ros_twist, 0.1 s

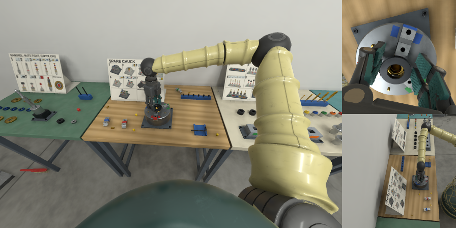R 680 -61 966, 0 1 -100, 66 -75 0, 57. Base. Head -15 45. Camera 129 -21 1425, 68 -18 -71, -26 -97 0

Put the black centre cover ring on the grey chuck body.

twist: {linear: {x: -0.002, y: 0.001, z: -0.021}, angular: {x: 0.00, y: 0.00, z: 0.00}}
gripper: {position: 0.046}
cmd_vel: {linear: {x: 0.000, y: 0.000}, angular: {z: 0.00}}
head: {pan: 0.00, tilt: 0.00}
